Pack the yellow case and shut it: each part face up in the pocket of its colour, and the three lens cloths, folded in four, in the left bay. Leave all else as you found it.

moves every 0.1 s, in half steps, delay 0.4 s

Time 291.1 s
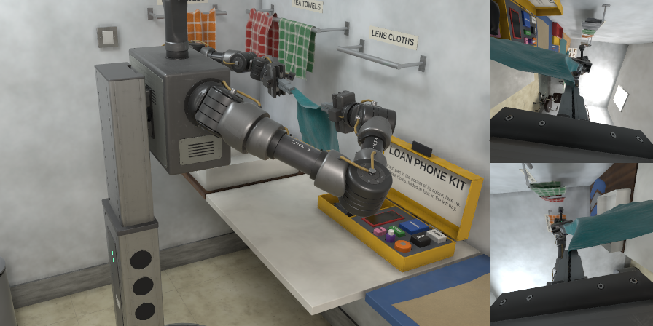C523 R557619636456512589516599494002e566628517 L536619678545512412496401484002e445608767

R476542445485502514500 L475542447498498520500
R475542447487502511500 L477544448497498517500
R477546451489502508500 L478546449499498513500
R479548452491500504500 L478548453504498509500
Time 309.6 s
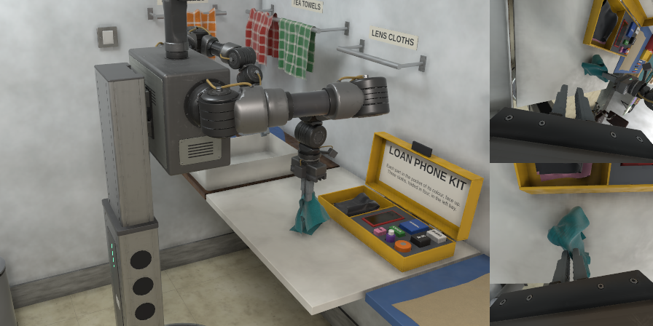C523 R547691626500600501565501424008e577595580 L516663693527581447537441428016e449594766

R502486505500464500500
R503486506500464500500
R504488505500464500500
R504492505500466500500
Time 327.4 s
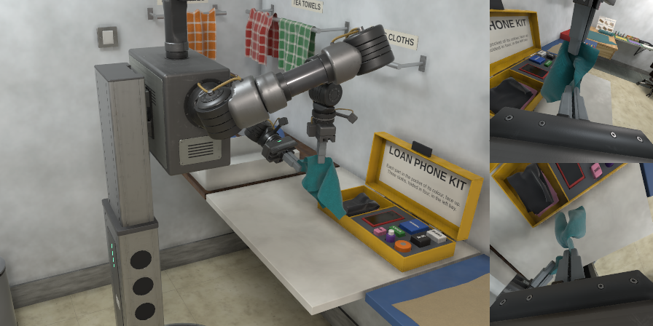C523 R556659622500600501518501402002e572563569 L543669633561535429424501435002e482634744

R507510488500482500500 L501504489504506505500
R504504493 L500504496
hold
hold
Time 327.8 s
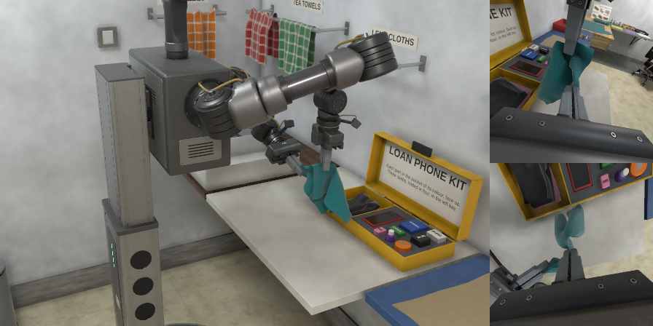C523 R559663618500600501540501408002e574566565 L544671630554542427419500441002e488629741

R499500502498498499500
hold
R500500500500500500500
hold
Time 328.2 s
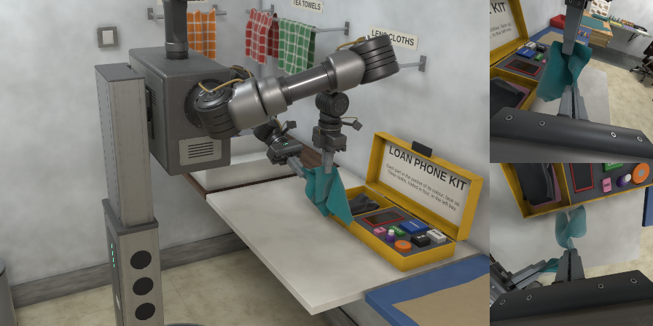C523 R560664617500600501545501411002e574567563 L545672629552544426418500442002e491627740

hold
hold
hold
hold
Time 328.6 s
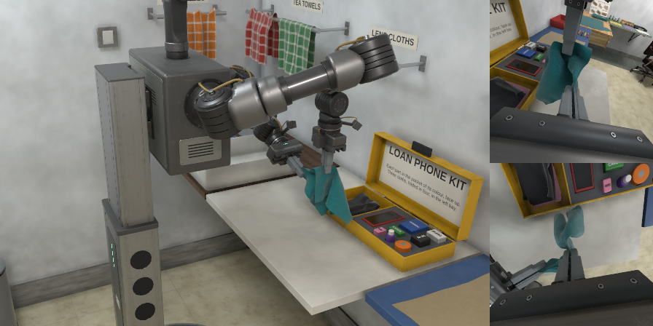C523 R560664617500600501545501411002e574567564 L545672629552544426418500442002e491627740

hold
hold
hold
hold
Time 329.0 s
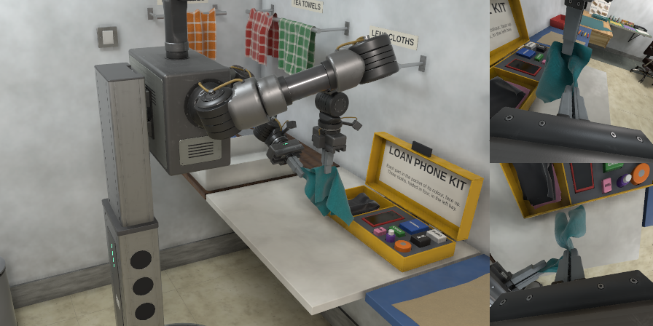C523 R560664617500600501545501411002e574567564 L545672629552544426418500442002e491627740

hold
hold
hold
hold
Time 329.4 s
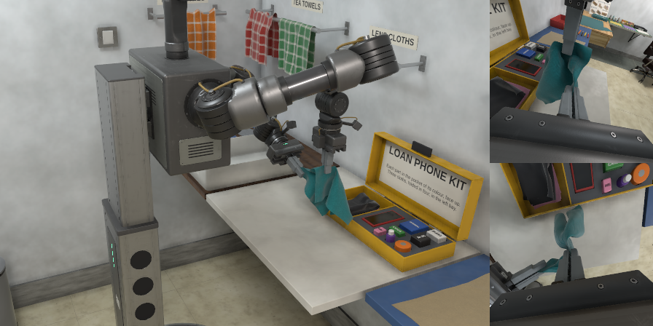C523 R560664617500600501545501411002e574567564 L545672629552544426418500442002e490627740

hold
hold
R499500497 L498500499502502501500
R494508494 L494506494503506504500
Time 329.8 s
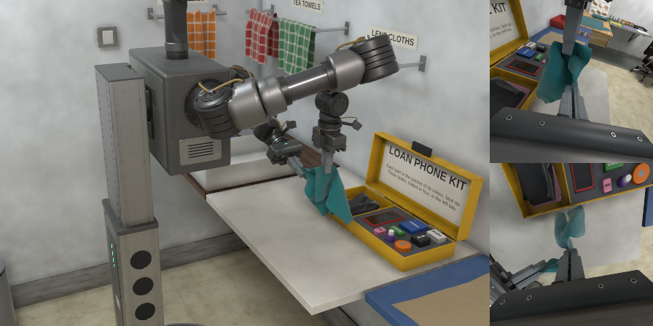C523 R560664617500600501545501411002e574567564 L545672629552544426418500442002e490627740

R486518488 L487514490503510506500
R479532481 L478524483506514510500
R476538477 L472532480508516511500
R473544475 L471534479507516513500
R472544477e507528508 L470534481507512513500
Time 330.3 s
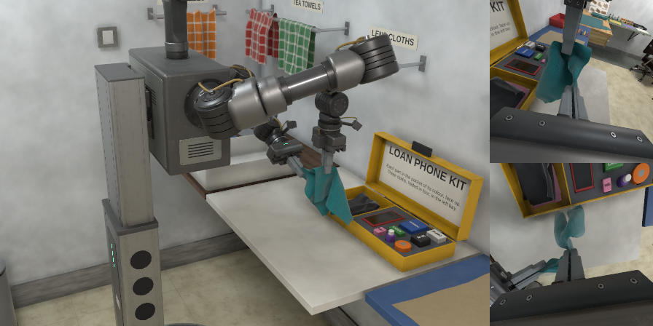C523 R560664617500600501545501411002e574568564 L544672629550545426417500444002e491626739

R471544479 L470534483506506510500
R473544483 L470534483504502509500
R472546484 L469536485504502509500e509512484
R472546484 L471536486504502509500
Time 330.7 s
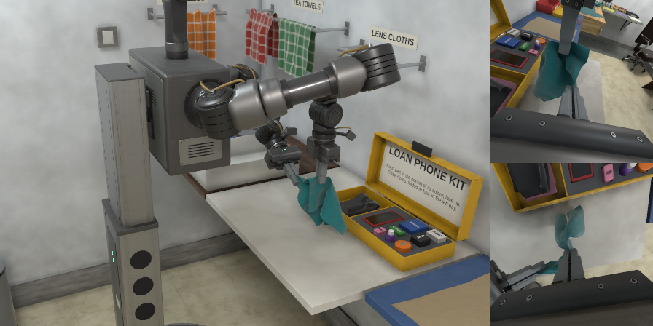C523 R555672613500600501545501411002e576573563 L539678625539551423412495453002e495625736

R472546484 L472534489504500509500
R470546488 L470536492504500509500
R470544499 L469532501505500507500
R471544511 L468532512505502507500
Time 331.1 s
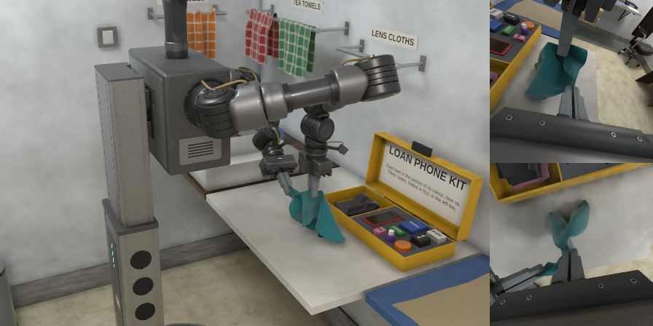C523 R549681609500600501545501411002e578580565 L533686621532556424411490455002e497627733

R473542524 L471528523505502507500
R475538532 L472526530503502506500
R476536535e490532554 L472522533503500506500
R476534535e488528553 L473520531504500505500
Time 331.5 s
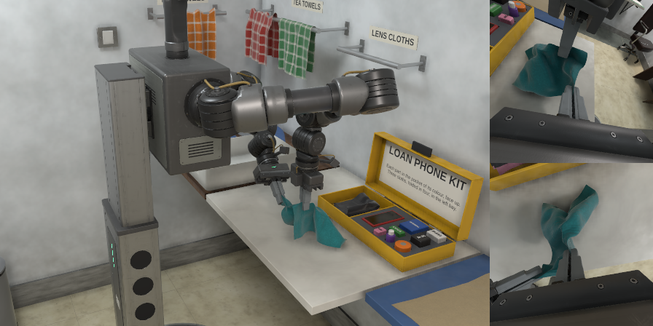C523 R543691607500600501545501411002e579589569 L527693619529560426412486455002e497631731

R478528527 L479516525504500505500
R485518519 L485512519
R494508510 L494504510
hold
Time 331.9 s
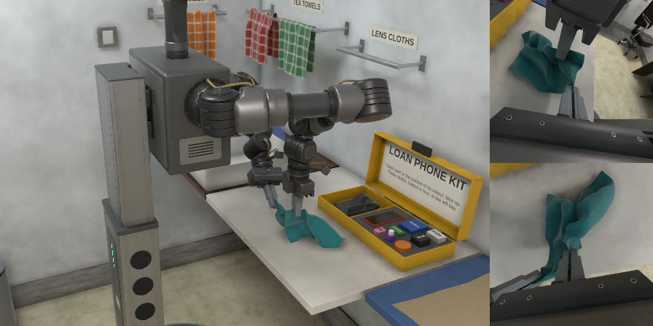C523 R538699613500600501545501411002e577597579 L522698625525564427412483455002e493632734

R500500500 L500500500
hold
hold
hold
